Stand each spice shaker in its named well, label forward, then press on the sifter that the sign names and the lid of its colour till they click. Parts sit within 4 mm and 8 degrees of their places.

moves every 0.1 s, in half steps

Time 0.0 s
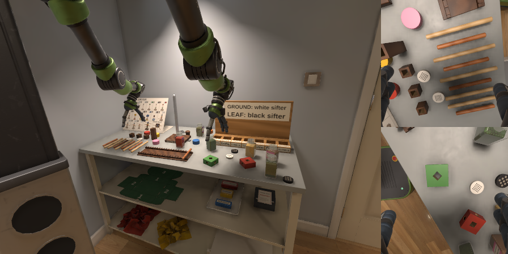C518 R528578453500600500570500572126t500425646i512574647m488574647e510496388 L401579532500600500430500428126t500575645i512426647m488426647e408505460

R500498496t500501500i500499500m500499500 L500498496
R505500496500496500500t500509500i500491500m500491500
R510502493502488499500t500512500i500488500m500488500
R521506493504480498500t500511500i500489500m500489500
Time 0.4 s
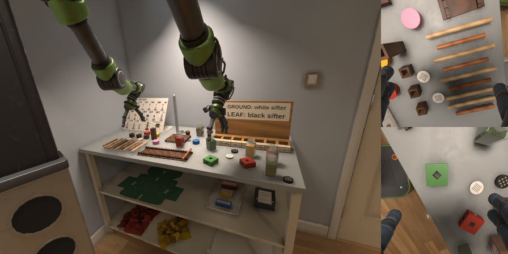C518 R529579453500600500567500574112t500435646i512564647m488564647e510496389 L401579532500600500430500428126t500575645i512426647m488426647e408505460

R529510491504472498500t500510499i500490499m500490499
R535512489504466498500t500511500i500489500m500489500
R538512487504460498500t500511500i500489500m500489500
R540512487505458496500t500512500i500488500m500488500
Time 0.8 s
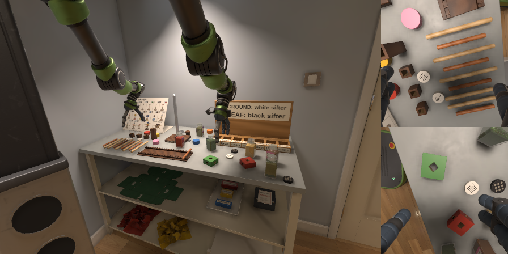C518 R535581452500600503551497586087t500447646i512551647m488551647e512493391 L401579532500600500430500428126t500575645i512426647m488426647e408505460

R542510486505458496500t500511500i500489500m500489500
R543508483505458496500t500511500i500489500m500489500
R542504481503456497500t500511500i500488500m500488500
R541500480500456496500t500512500i500489500m500489500
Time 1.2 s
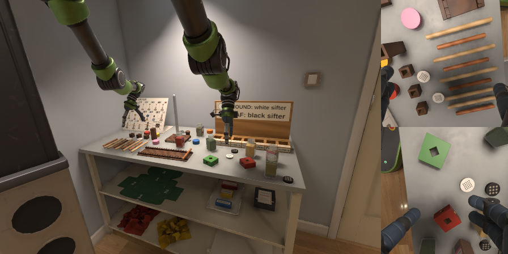C518 R543583450501600505528495596060t500461646i512538647m488538647e514492391 L401579532500600500430500428126t500575645i512426647m488426647e408505460

R541498480500456496500t500503500i500497500m500497500
R542494481500458496500t500506499i500495499m500495499
R544492481501458497500t500502500i500499500m500499500
R543488479499458498500t500506499i500496499m500496499 L499496498
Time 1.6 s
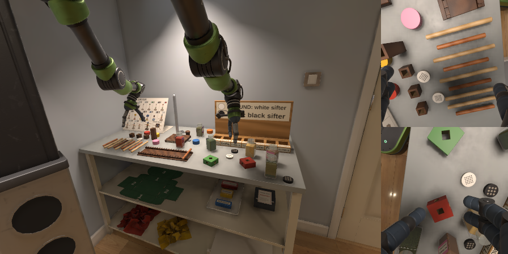C518 R550582447502600506504494600049t500467645i512533646m488533646e514494389 L401579532500600500430500428126t500575645i512426647m488426647e408505460

R544486476498456496500t500501500i500500501m500500501
R541484475497456497500t500503500i500497500m500497500
R541482473497456497500t500499500i500499500m500499500
R541480473497458499500i500499500m500499500
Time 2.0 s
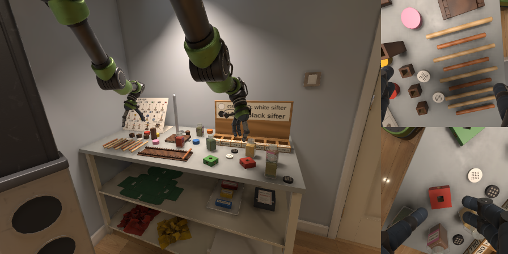C518 R557580444501600505479496598045t500469645i512531647m488531647e514498385 L401579532500600500430500428126t500575645i512426647m488426647e408505460

R541478469497458499500
R543476468497458499500
R542476466497456497500
R541476464497456497500
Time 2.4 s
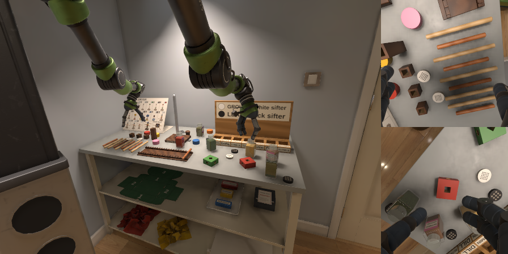C518 R564576439501600503455497589046t500468645i512531647m488531647e514502379 L401579532500600500430500428126t500575645i512426647m488426647e408505460

R543474463497456499500
R542474462496458500500
R542474462496458500500
R541476464496458500500
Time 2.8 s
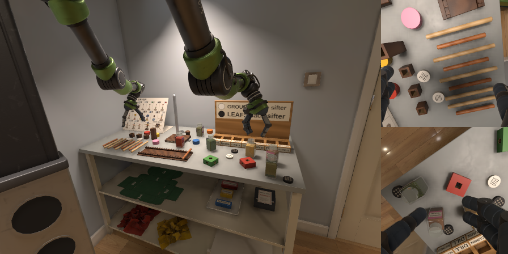C518 R571572433500600501435499576046t500468645i512531647m488531647e513507373 L401579532500600500430500428126t500575645i512426647m488426647e408505460

R539480465498460501500
R535482469498466501500
R527486473498474501500
R518488481497482499500
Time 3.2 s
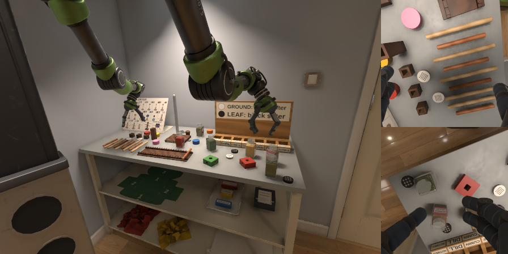C518 R576569429500600500421500562046t500468645i512531647m488531647e513509368 L401578532500600500430500428126t500575645i512426647m488426647e408505460

hold
hold
hold
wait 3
R500498496503500501500
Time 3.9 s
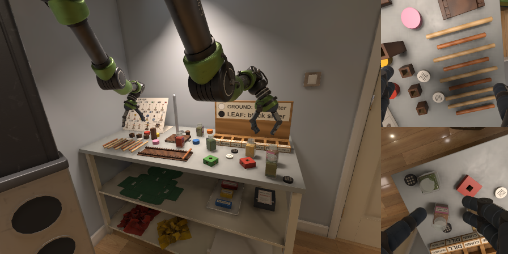C518 R577569428500600499420501560046t500468645i512531647m488531647e513510368 L401579532500600500430500428126t500575645i512426647m488426647e408505460

hold
hold
R498500496500500500500
hold
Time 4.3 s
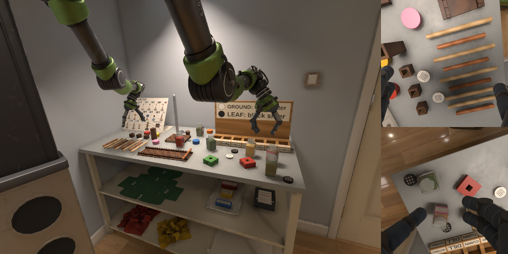C518 R577569428500600500420500560046t500468645i512531647m488531647e513510367 L401579532500600500430500428126t500575645i512426647m488426647e408505460

hold
hold
R500498496 B501504501
B505513504
B510526507
